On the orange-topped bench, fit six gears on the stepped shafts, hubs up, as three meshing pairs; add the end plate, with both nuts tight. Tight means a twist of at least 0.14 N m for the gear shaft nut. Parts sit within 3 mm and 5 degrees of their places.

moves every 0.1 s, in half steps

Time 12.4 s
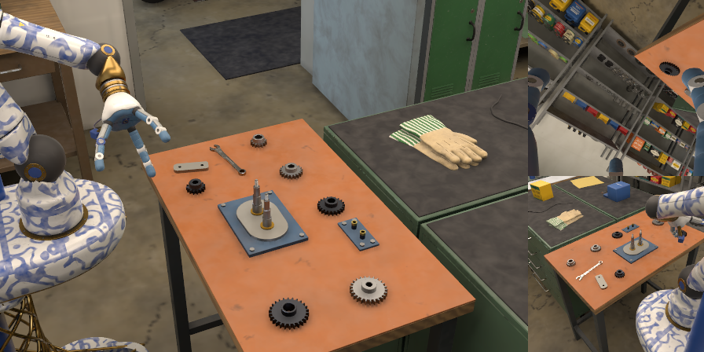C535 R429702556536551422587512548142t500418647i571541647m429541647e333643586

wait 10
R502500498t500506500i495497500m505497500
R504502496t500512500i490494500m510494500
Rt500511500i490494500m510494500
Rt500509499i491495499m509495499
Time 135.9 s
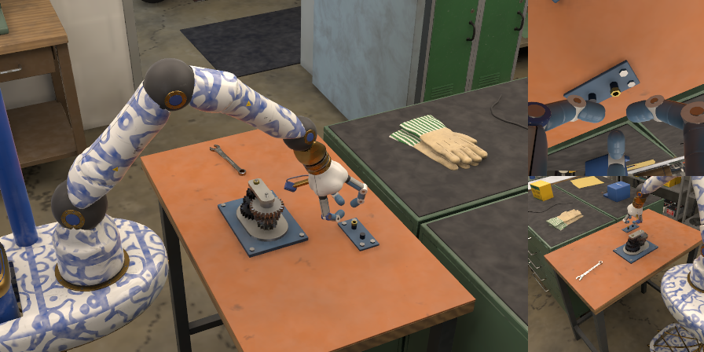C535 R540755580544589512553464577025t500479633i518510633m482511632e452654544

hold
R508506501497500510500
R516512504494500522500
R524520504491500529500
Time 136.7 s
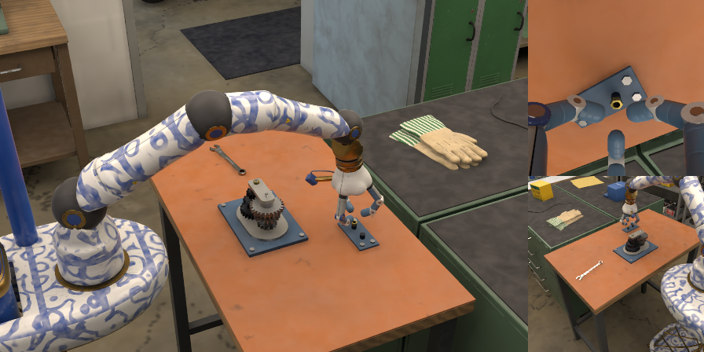C535 R545763582510599503560492580025t500479633i518510633m482511632e468671546

R504526502494498525500
R502526500494500516500
R500526500
R498518500
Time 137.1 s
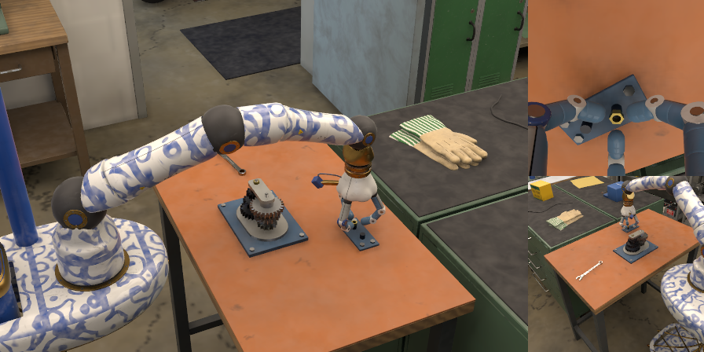C535 R545768582500600500560500580025t500479633i518510633m482511632e474682550

R500506500500500500500
hold
hold
R500500498t500503500i497499500m502498500
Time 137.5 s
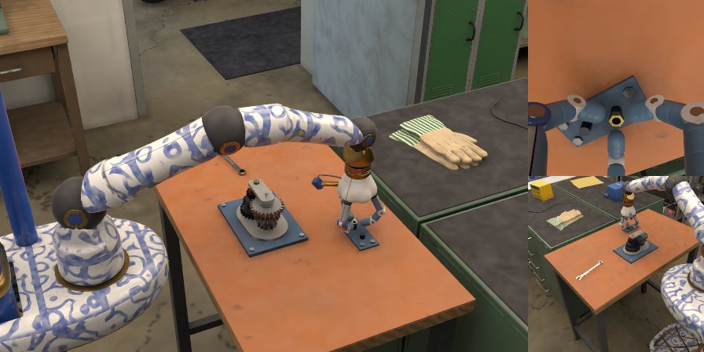C535 R545769582500600500560500580025t500479633i518510633m482511632e474682550

Rt500506500i495498500m504497500
Ri495497500
R500500500t500504500i495497499m504498500
Rt500504500i495497499m504498500
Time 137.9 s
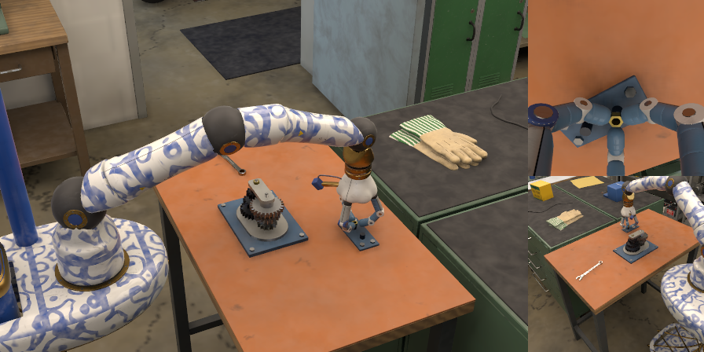C535 R546769582500600500560500580015t500485633i513507633m486508632e474682550

Rt500504500i495497500m504498500
Rt500504500i498499500m504498500
Rt500500499i498499498m502499499
Rt500502497i495497495m504497496
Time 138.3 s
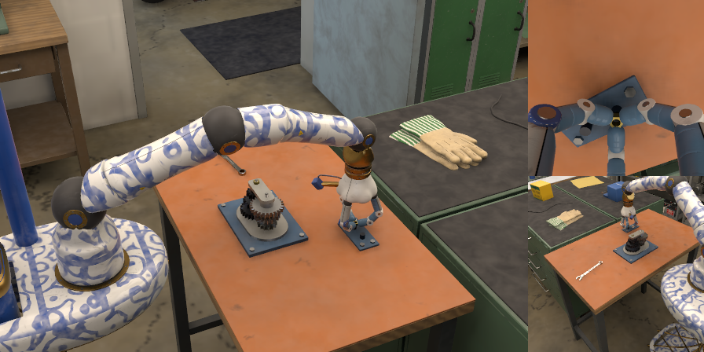C535 R546769582500600500560500580010t500487633i511506633m488507633e474682550

hold
hold
Rt500502499i495497497m503498498
hold
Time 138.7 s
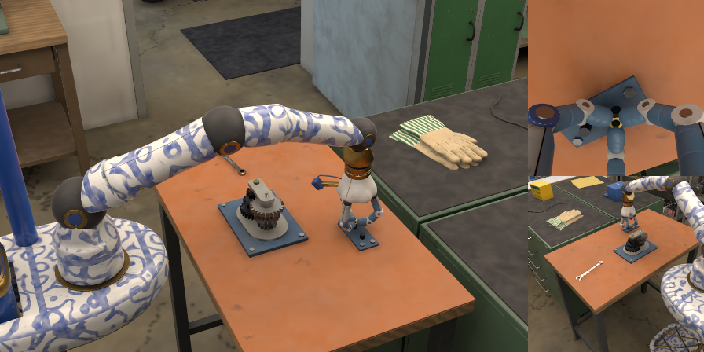C535 R546769582500600500560500580009t500487632i511506632m489506632e475682550

R500496498
R500482500500494500500
R500464500500482500500
R500440500500458500500
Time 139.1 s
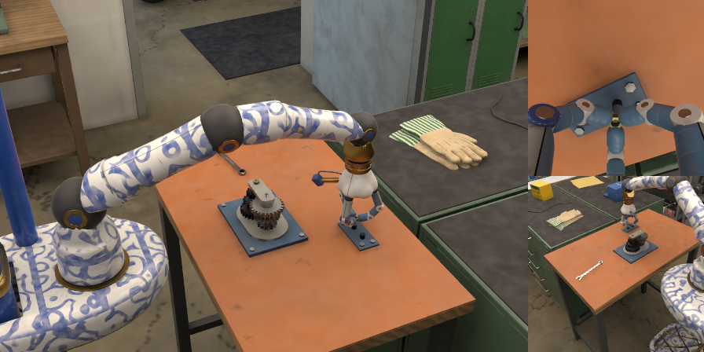C535 R546764582500600500552500585009t500487632i510506632m488506632e474681549

R498422500500436500500i496498497m503499498
R492416499500424500500
R488418499500418500500t500503498i495497496m504498497
R472432499498416502500m505497497e482470478
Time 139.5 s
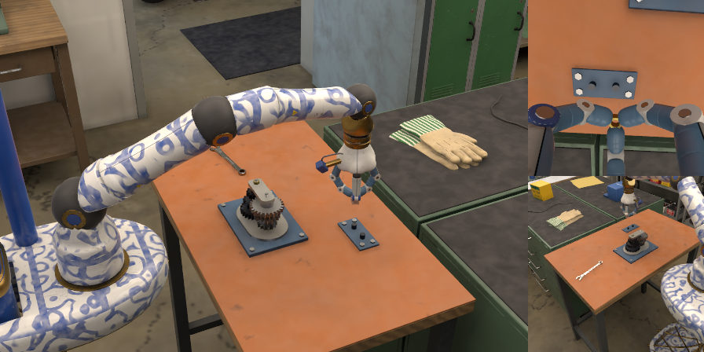C535 R544747582501600500499500600009t500487632i510505632m488506632e471675547

R456448500498416502500t500504498i495497496
R438468500500416500500
R422484500500414500500
R409492501500414502500i495497497
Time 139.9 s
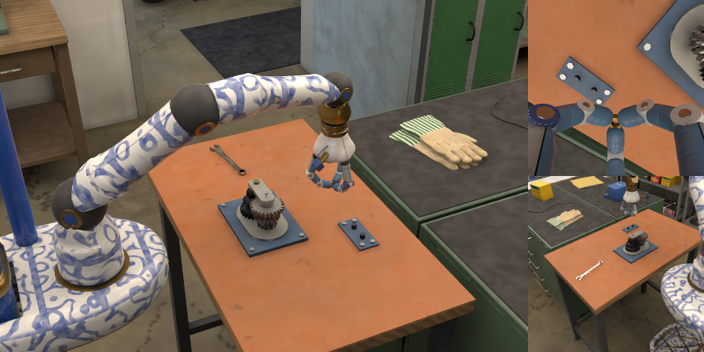C535 R530741582501600500440501580009t500488632i510505631m488506632e463664539

R405496501498416502500
R405500501498416502500
R405502501500416502500e454464461
R406502499500416504500
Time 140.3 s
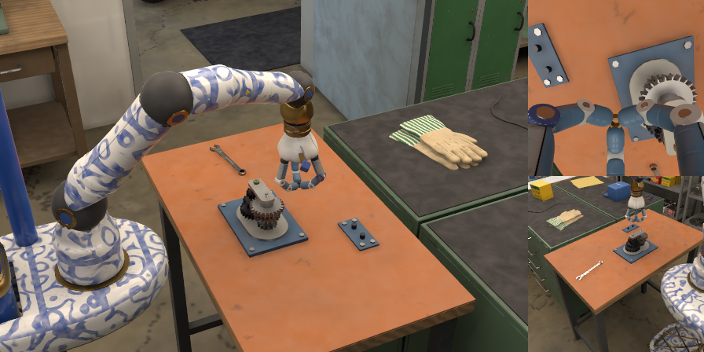C535 R510741582501600500405501530009t500488632i510505632m488506632e452654532

R408500499500420504500
R420500500500430502500
R438500500500446502500
R466500501500470502500
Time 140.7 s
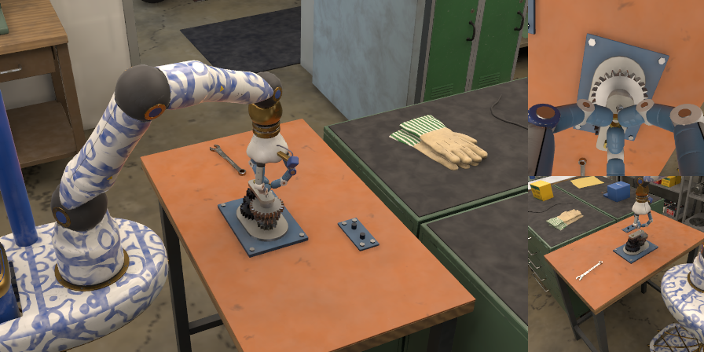C535 R494740582501600500401501485009t500488632i510505632m488506632e442649527

R490500501
Rt500503498i496498498m504498498
Rt500502498i497498498m503499498
R500500500
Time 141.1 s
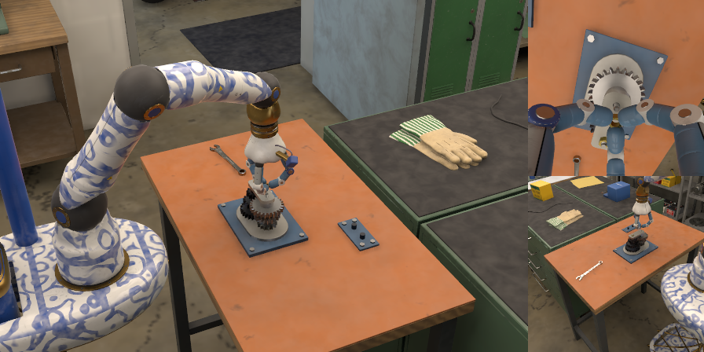C535 R494741582501600500401501483009t500487632i510505632m488506632e442648526

R500504500504500496500
R500510498509500491500
R498510496509500489500
R498510498509500489500
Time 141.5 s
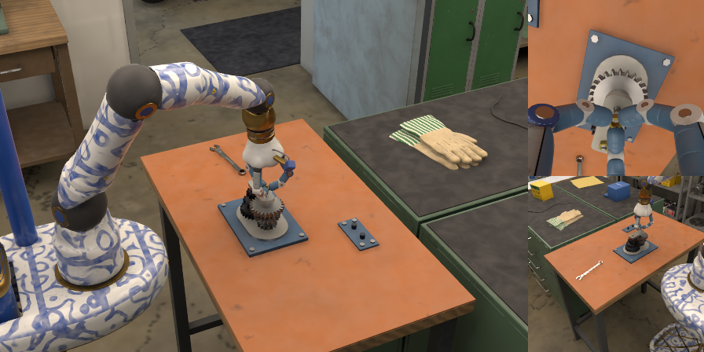C535 R494742582507600505402507483009t500487632i510505632m488507632e439647525

R500510500507500493500
R500510500
R500510500
R500510500
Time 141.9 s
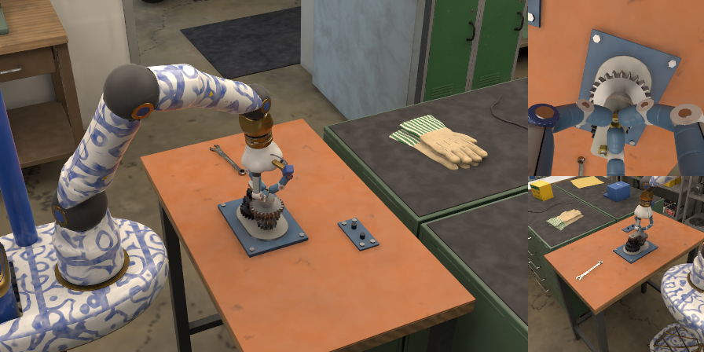C535 R494745582509599507402510484009t500487632i510505632m488507632e438647524

R500510500
R500510500
R500508500
R500504500500500498500
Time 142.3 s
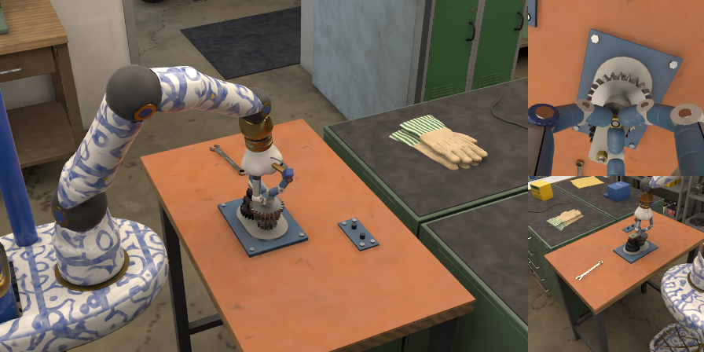C535 R494746582509599507402510484009t500487632i510505632m488507632e439647524

hold
Ri496498498m504497498
Rt500503499
Rt500504498i495497497m505497497
Rt500503499i496498498m504498498
Rt500501499i499499499m501499499
Rt500499500i501500500m499500500
Rt500498500i501501500m499501500
Rt500498500i502501500m498501500
Rt500497500i502501500m498501500
Ri502501500m498501500
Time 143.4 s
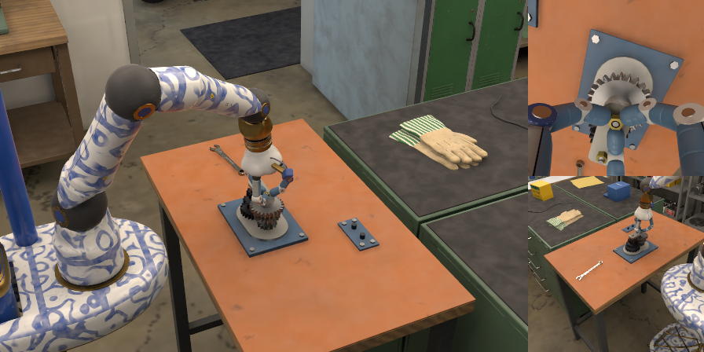C535 R494747582510599508402511484014t500485632i512507632m486508632e438647524

R500500500i503502500
Ri502501500
hold
R500500500498500502500
R500498502491500511500i501501501
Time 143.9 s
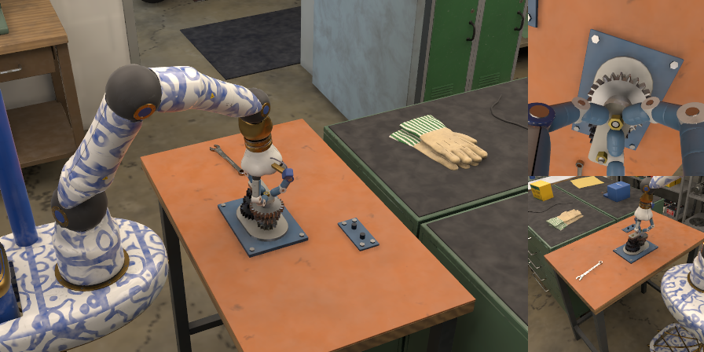C535 R494747582509599507402510484017t500483632i514508631m485508632e439647524

R500496504486500519500
R500496504488500515500t500499500
hold
Rt500499501m499501501
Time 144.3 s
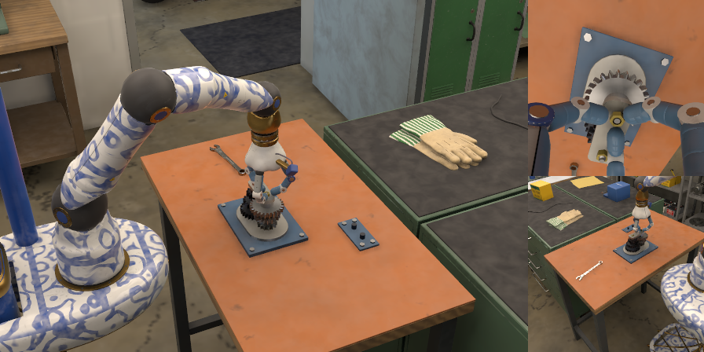C535 R494746582500600500401500483018t500483632i515508632m485508632e444650527

hold
Rt500502501i498499501m502499501
R500500500500502500500t500505500i496498500m504498500
R498500498500506500500t500505500m505497500
R498500500500508500500t500505500i495497500m505497500
